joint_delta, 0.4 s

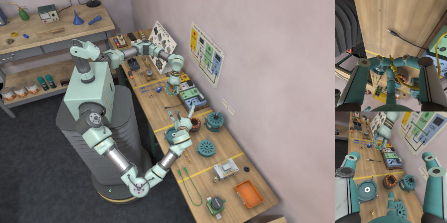R joints 46 43 -34 107 -94 72 -143, 503 -86 302, 15 93 -34, 97 -20 -11, 142, tips 0 -82 147, 71 41 147, -71 41 147. L joints 72 50 -76 98 -113 102 75, 463 219 146, -17 -32 -93, 45 81 -37, 8, tips 0 14 132, 7 -4 138, -11 -7 132. Torso joints 419. Base. Camera 371 -786 1220, 4 62 -78, 100 -7 0

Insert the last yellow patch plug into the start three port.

L534526467446477436157492t500489491i494503497m511512488 B500500500
